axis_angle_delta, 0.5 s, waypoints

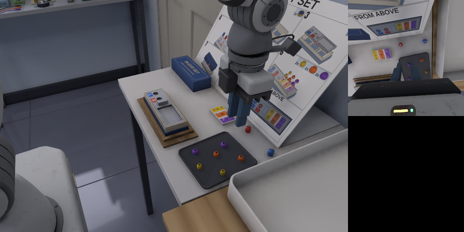R 525 -13 74, 0 1 -100, -12 -99 -1, 23. Camera 225 -323 417, 34 69 -64, 89 -46 -2

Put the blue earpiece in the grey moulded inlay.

position: 4.4 -7.2 -2.7; rotation: -0.23 -0.24 -0.94 1.5
